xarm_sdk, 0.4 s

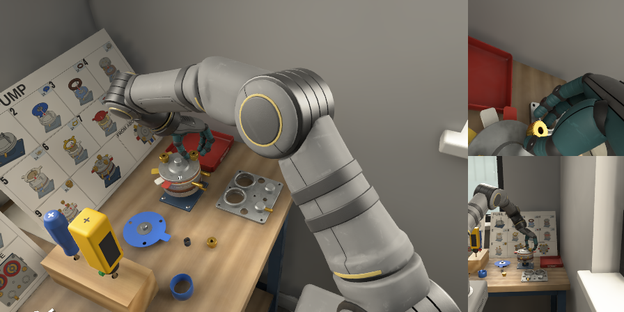R 478 -266 108, 1 1 -100, -58 -81 -1, 21, tips 13 22 104, 20 56 105, 5 56 105. Base. Camera 143 204 638, 33 -64 -69, -90 -43 -3
arm.set_servo_cartesian([478.4, -265.7, 108.4, -179.3, -0.1, -35.8])
arm.set_gripper_position(223)
arm.move_thumb(13.0, 22.3, 104.3)
arm.move_index(20.1, 56.3, 105.2)
arm.move_middle(5.0, 55.8, 105.2)
base.move(0.0, 0.0, 0.0)

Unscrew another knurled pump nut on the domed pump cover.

arm.set_servo_cartesian([478.0, -263.0, 106.6, -180.0, 0.2, -64.7])
arm.set_gripper_position(211)
arm.move_thumb(13.8, 23.8, 104.1)
arm.move_index(20.0, 56.1, 105.2)
arm.move_middle(5.1, 54.9, 105.0)
base.move(0.1, 0.0, 0.0)
